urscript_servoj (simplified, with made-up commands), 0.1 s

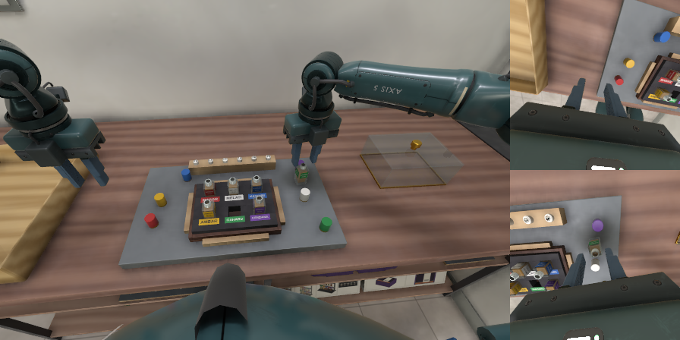R joints 92 37 -94 91 -89 87 -134, 502 -171 106, 0 0 -100, 15 -99 0, 38. L joints 95 61 -88 110 -86 95 -132, 429 278 161, 1 1 -100, -1 -100 -1, 36. Torso joints 348. Base. Camera 110 -8 478, 70 -7 -71, -10 -99 0
right: servoj([1.6049, 0.6517, -1.6468, 1.5943, -1.5469, 1.5131, -2.3469])
right: rq_move(168)
left: servoj([1.6662, 1.0609, -1.5393, 1.9153, -1.4962, 1.6636, -2.2955])
left: rq_move(172)
set_torso([0.348])
set_base([0.000, 0.000, 0.0000])

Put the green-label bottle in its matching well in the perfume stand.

right: servoj([1.6008, 0.6511, -1.6486, 1.5941, -1.5505, 1.5090, -2.3455])
